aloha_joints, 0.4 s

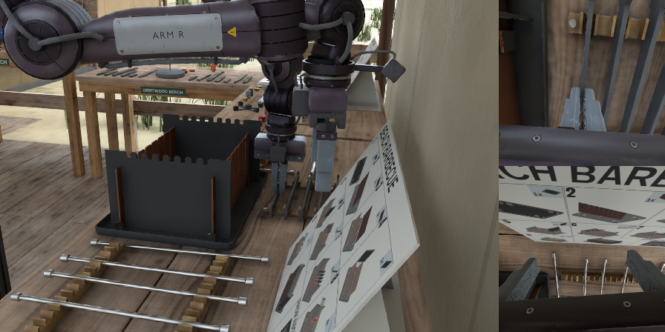R joints 30 -5 -3 67 -18 -98 23, 596 -144 219, 0 0 -100, 0 -100 0, 110. L joints 61 18 -111 40 -50 3 20, 536 228 31, 0 0 -100, 99 -13 0, 5. Torso joints 945. Base. Camera 540 -804 457, -7 94 -34, 100 8 2
[1.067, 0.313, -1.937, 0.691, -0.869, 0.050, 0.357, 0.04, 0.532, -0.085, -0.059, 1.177, -0.308, -1.718, 0.398, 1.00, 0.945, 0.000, 0.000, 0.000]

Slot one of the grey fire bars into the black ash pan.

[1.154, 0.404, -1.959, 0.882, -0.901, 0.020, 0.427, 0.00, 0.530, -0.085, -0.058, 1.182, -0.308, -1.720, 0.398, 1.00, 0.945, 0.000, 0.000, 0.000]
